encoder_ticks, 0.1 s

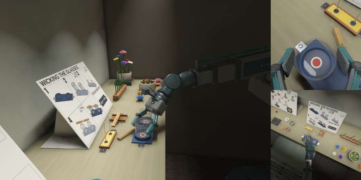R joints -22 82 85 61 31 -41 137, 723 349 47, 51 56 -65, 74 -67 0, 76. Torso joints 588. Base. Camera 631 950 408, 17 -93 -31, -99 -17 -4
1802,2983,85,61,2406,1587,3610,76,588,0,0,2048

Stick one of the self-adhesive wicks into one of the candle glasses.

1802,2998,84,60,2397,1574,3622,76,588,0,0,2048
